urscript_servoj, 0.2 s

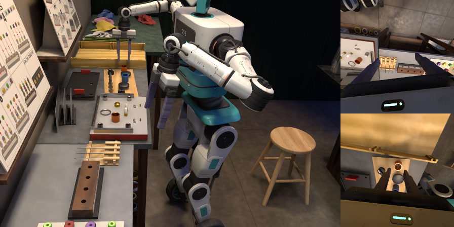R joints 86 108 -93 113 98 -79 -70, 288 -488 83, 6 18 -98, -96 27 -1, 46. L joints 71 77 -49 123 90 -103 44, 397 350 212, 21 0 -98, 0 100 0, 128. Torso joints 394. Base. Camera 746 1279 806, -35 -79 -51, -93 37 7
servoj([1.5091, 1.8820, -1.6264, 1.9763, 1.7191, -1.3841, -1.2249]) # right
rq_move(163) # right
servoj([1.2437, 1.3363, -0.8553, 2.1475, 1.5700, -1.7906, 0.7662]) # left
rq_move(0) # left
set_torso([0.394])
set_base([0.000, 0.000, 0.0000])

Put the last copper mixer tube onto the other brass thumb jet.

servoj([1.4926, 1.8892, -1.6426, 1.9553, 1.7059, -1.3588, -1.2447]) # right
set_base([0.000, 0.000, 0.0001])
